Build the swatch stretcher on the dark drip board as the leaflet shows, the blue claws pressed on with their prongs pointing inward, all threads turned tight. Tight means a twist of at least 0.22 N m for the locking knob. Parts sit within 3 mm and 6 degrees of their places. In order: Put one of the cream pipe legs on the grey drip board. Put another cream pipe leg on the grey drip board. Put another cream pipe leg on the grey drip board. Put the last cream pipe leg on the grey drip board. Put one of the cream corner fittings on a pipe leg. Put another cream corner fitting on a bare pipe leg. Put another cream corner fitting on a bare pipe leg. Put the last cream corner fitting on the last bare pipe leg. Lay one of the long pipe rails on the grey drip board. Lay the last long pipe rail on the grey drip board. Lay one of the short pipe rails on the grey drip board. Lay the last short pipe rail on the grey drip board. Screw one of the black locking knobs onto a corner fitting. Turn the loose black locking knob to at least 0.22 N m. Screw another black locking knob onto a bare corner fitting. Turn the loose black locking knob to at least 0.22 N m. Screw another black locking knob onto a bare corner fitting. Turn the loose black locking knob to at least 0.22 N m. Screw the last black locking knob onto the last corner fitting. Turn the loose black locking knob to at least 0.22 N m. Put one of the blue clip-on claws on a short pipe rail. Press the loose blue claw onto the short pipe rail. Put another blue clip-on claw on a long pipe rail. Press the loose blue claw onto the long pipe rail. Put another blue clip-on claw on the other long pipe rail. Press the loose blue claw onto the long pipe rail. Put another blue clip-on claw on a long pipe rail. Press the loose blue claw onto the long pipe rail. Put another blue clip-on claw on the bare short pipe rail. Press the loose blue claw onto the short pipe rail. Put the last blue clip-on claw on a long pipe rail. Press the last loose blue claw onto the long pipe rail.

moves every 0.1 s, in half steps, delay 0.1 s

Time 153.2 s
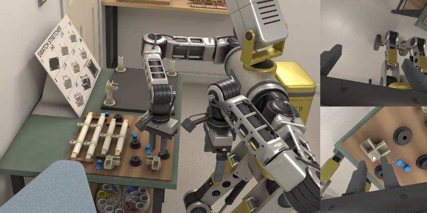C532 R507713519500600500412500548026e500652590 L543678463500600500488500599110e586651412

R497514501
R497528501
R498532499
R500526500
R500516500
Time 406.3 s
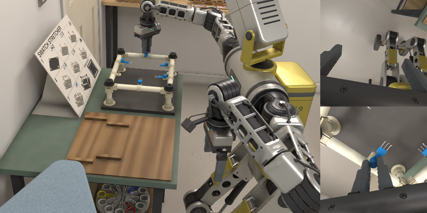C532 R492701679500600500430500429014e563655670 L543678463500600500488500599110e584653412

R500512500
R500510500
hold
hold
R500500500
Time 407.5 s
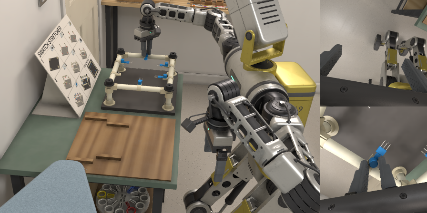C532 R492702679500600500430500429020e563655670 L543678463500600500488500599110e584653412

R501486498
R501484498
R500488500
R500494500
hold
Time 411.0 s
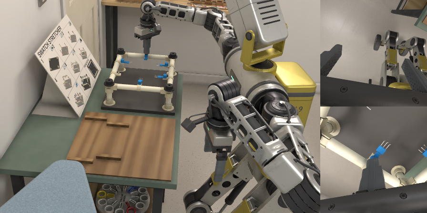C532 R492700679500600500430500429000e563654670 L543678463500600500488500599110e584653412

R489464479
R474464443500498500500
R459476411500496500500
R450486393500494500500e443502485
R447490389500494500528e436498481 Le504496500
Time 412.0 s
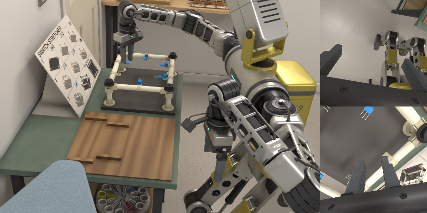C532 R471691632500600501438500422028e534655660 L543678463500600500488500599110e585652412

R449494390498490499500e421498441
R449494390499490502500e426494434 Le500500500
R450494388499490502500
R450494388500490500500
R447494389500490500500
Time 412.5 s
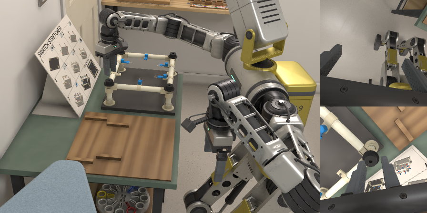C532 R457689602501600500445500416028e514654641 L543678463500600500488500599110e585653412

R447494389499490502500
R450494388499492502500
R450494388499492502500
R449494390499494502500
R454498400500494500500
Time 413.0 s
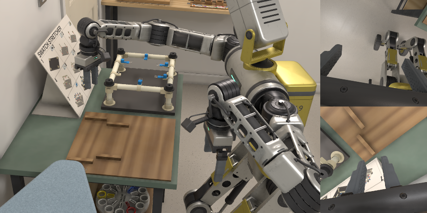C532 R443688572501600499451500413028e501650611 L543678463500600500488500599110e585653412

R460502413
R472512440501498503500
R484518466
R490516489
hold
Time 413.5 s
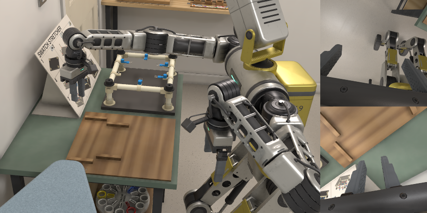C532 R437690558500600500453500412028e500648590 L543678463500600500488500599110e585653412

hold
hold
hold
B500500508
B500500523
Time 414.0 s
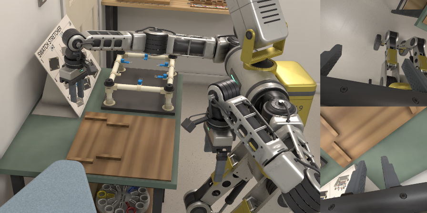C532 R436690557500600500453500411028e500648589 L543678462500600500487500599110e586653412

R502500497 L501500498 B500500540
B500500554
R500500496 B500500562
B500500564
B500500558
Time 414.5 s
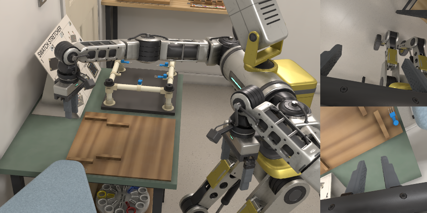C532 R437691525500600500472500404028e493648569 L560678454500600500468500595110e612653413

B500500546
R498500503 B500500530
hold
R500500504
R500500504
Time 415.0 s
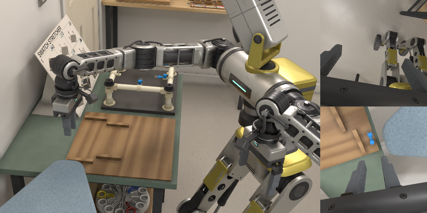C532 R439690511500600500481500402028e491648560 L569678451500600500459500591110e624653415

hold
hold
R500520500
R500546500
R500578500
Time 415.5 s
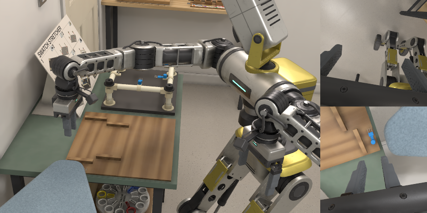C532 R439695511500600500481500402028e490650562 L569678451500600500460500591110e624653415

R502598501
R503600499
R503590499
R503566499
R500542500
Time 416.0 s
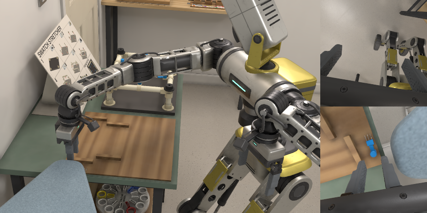C532 R440719511500600500481500402028e489662564 L569678451500600500459500591110e624653415

R500518500
hold
hold
hold
R497514501
R497528501
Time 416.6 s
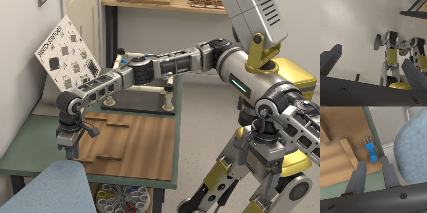C532 R440721511500600500481500402028e490664563 L569678451500600500459500591110e624653415

R499532502501500498500
R500524500
R500516500
R500508500
hold
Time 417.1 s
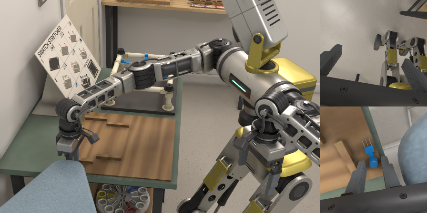C532 R439727512501600500481500402028e491666561 L569678451500600500459500591110e624653415

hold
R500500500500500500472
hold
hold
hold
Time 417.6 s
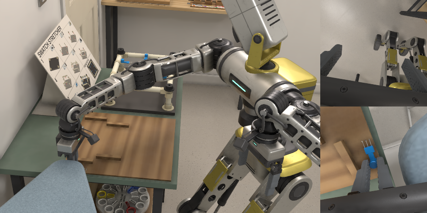C532 R440727511500600500481500402014e491666561 L569678451500600500459500591110e624653415

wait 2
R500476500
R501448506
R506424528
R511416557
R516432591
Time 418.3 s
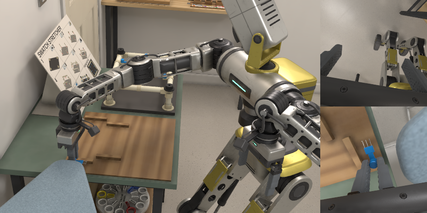C532 R440716515500600500481500402015e487661573 L569678451500600500460500591110e624653415

R522456611
R525472622501498498500
R525476625
R525478625
R525480625
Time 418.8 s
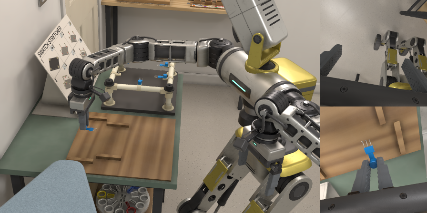C532 R446705545500600500482500402014e487659607 L569678451500600500459500591110e624653415

R525480625501498498500
R525480625
R525480625
R524480624501498498500
R524478624
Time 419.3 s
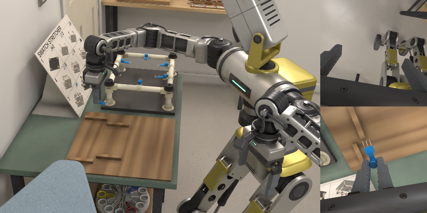C532 R453699578500600501483501402014e501657635 L569678451500600500459500591110e624653415

R525478622500498500500
R525478622500498500500
R525478622
R525480622
R523480621
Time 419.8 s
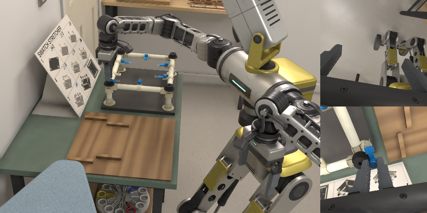C532 R460693611500600500484500401014e520654652 L569678451500600500459500591110e624653415

R523488614500498500500
R520500600
R512516564
R505528527
R501522506
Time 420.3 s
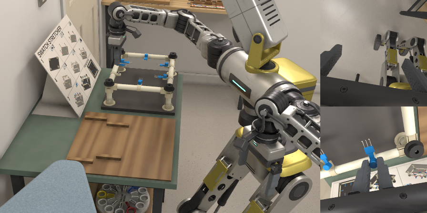C532 R464694635500600500485500401014e532653658 L569678451500600500459500591110e624653415

hold
hold
hold
R501508498
R504518498
R503522499
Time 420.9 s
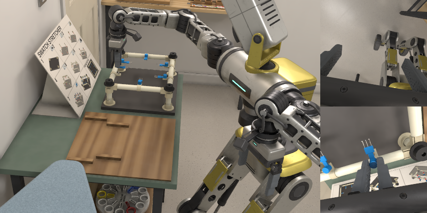C532 R465697636500600500485500401014e532653658 L569678451500600500459500591110e624653415

R502518501
R500516500
R500516500
R500514500
R500510500
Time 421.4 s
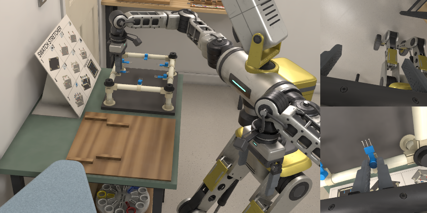C532 R465702636500600500485500401014e533653658 L569678451500600500460500591110e624653415

R500506500
hold
hold
hold
R500500500501500498510
R500500500501500498506
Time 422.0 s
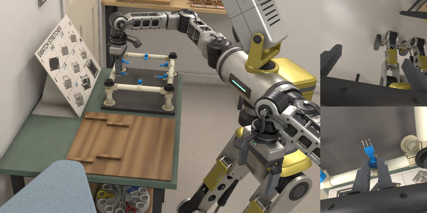C532 R465703636500600500485500401014e533653658 L569678451500600500460500591110e624653415

hold
hold
R501496498
R501488498499500502500
R500484500
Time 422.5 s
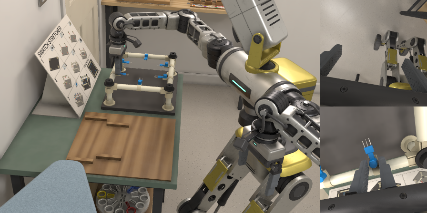C532 R465701635500600500485500401020e533653658 L569678451500600500459500591110e624653415

R500486500
R500492500
R500496500
hold
hold
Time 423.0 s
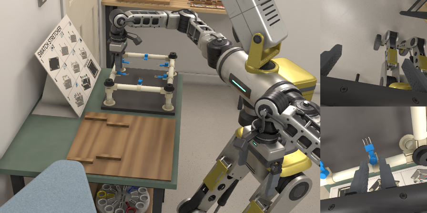C532 R465699636500600500485500401020e533653658 L569678451500600500459500591110e624653415

R500500500500500500480
hold
hold
hold
R500504500
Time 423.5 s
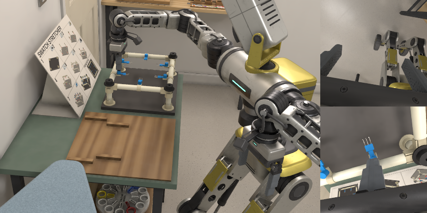C532 R465699636500600500485500401000e533653658 L569678451500600500459500591110e624653415

R500508500
R500510500
R500508500
hold
R500504500
hold
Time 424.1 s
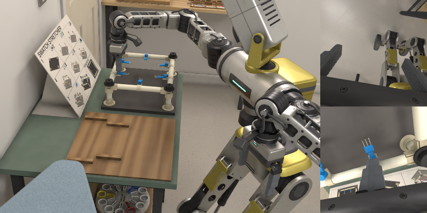C532 R465701636500600500485500401000e533653659 L569678451500600500460500591110e624653415

hold
R500504500500504500500
R500506500500508500500
R500512500
R500518500
R500526500499502497500
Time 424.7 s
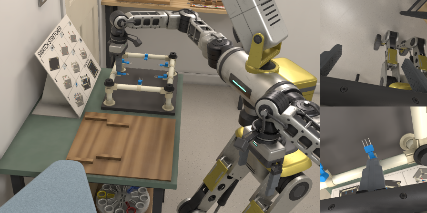C532 R465701635499600500482500402000e533652659 L569678451500600500459500591110e624652415

R500530500
R500532500
R500536500
hold
R500534500
R500524500
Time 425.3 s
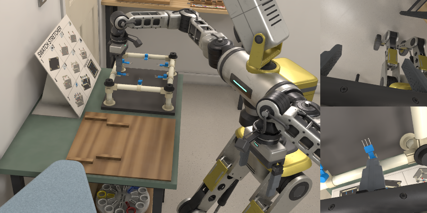C532 R465701635499600500481500402000e534652659 L569678451500600500460500591110e624652415

R500512500
R498502499
R500492500
R500492500500500500500
hold
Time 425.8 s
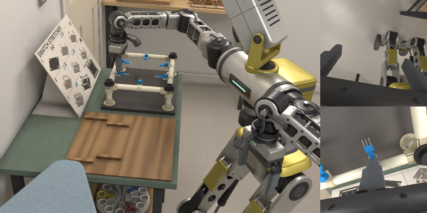C532 R465700635501600500481500402000e533653658 L568678451500600500459500591110e624653415

hold
hold
R504478498
R513452494500500500540
R536426480500500500540
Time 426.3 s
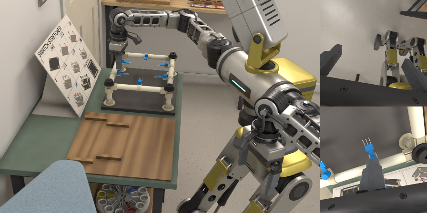C532 R466695635500600500481500402000e533652659 L569678451500600500460500591110e624653415

R556416471500500500540e516502508
R558428472500500500540e515508507
R547446478501500498530e512504503
R541456481e506496502
R539456480e511482502 Le502500501
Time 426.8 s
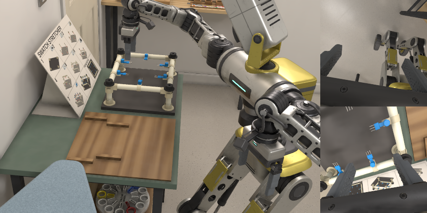C532 R480676628500600501481501402070e537652660 L569678451500600500459500591110e624652415

R543454477e519468503
R548452476e528456504
R548456476e529456502
R535476482e529464502
R521496489
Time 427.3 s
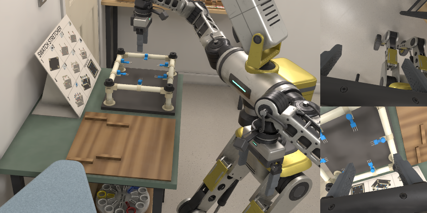C532 R491667622500600501481501402070e543643661 L569678451500600500459500591110e623653415

R508504495
hold
hold
hold
hold
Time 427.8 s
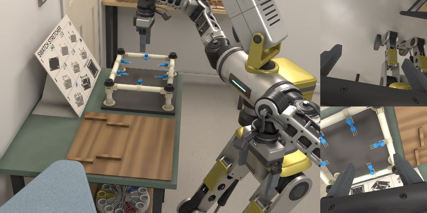C532 R492667622501600501481501402070e545642661 L569678451500600500460500591110e624653415

hold
hold
hold
hold
hold
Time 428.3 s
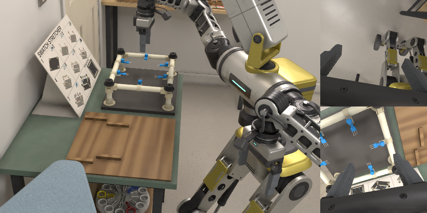C532 R492667622501600501481501402070e545642661 L569678451500600500459500591110e624653415

done
